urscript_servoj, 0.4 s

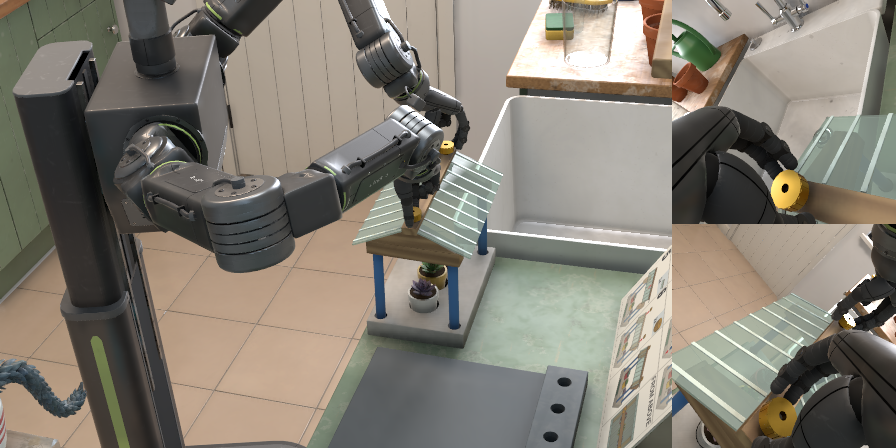R joints 120 60 -115 118 126 -54 -39, 424 -152 236, 0 0 -100, 10 99 0, 33, tips 13 17 104, 20 62 105, 5 63 105, -8 34 56, -18 33 50. L joints 135 11 -129 111 90 -69 119, 494 48 236, 0 0 -100, -88 -47 0, 33, tips 12 -17 104, 20 -62 105, 6 -63 105, -8 -34 55, -18 -33 50. Torso joints 717. Base. Camera 385 -1449 1043, -5 84 -53, 100 0 -8
servoj([2.0913, 1.0558, -2.0076, 2.0517, 2.1926, -0.9404, -0.6857]) # right
rq_move(151) # right
set_thumb([0.013, 0.017, 0.104]) # right
set_index([0.020, 0.062, 0.105]) # right
set_middle([0.005, 0.063, 0.105]) # right
set_ring([-0.008, 0.034, 0.056]) # right
set_little([-0.018, 0.033, 0.050]) # right
servoj([2.3591, 0.1923, -2.2438, 1.9358, 1.5758, -1.1965, 2.0754]) # left
rq_move(151) # left
set_thumb([0.012, -0.017, 0.104]) # left
set_index([0.020, -0.062, 0.105]) # left
set_middle([0.006, -0.063, 0.105]) # left
set_ring([-0.008, -0.034, 0.055]) # left
set_little([-0.018, -0.033, 0.050]) # left
set_torso([0.717])
set_base([0.000, 0.000, 0.0000])

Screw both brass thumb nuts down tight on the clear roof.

servoj([2.1046, 1.0616, -2.0183, 2.0700, 2.1653, -0.9176, -0.6251]) # right
rq_move(182) # right
set_thumb([0.013, 0.024, 0.105]) # right
set_index([0.020, 0.056, 0.106]) # right
set_middle([0.005, 0.055, 0.105]) # right
set_little([-0.017, 0.033, 0.050]) # right
servoj([2.3601, 0.2163, -2.2477, 1.9498, 1.5488, -1.1709, 2.0323]) # left
rq_move(182) # left
set_thumb([0.012, -0.024, 0.104]) # left
set_index([0.020, -0.055, 0.105]) # left
set_middle([0.006, -0.056, 0.105]) # left
set_little([-0.017, -0.033, 0.050]) # left
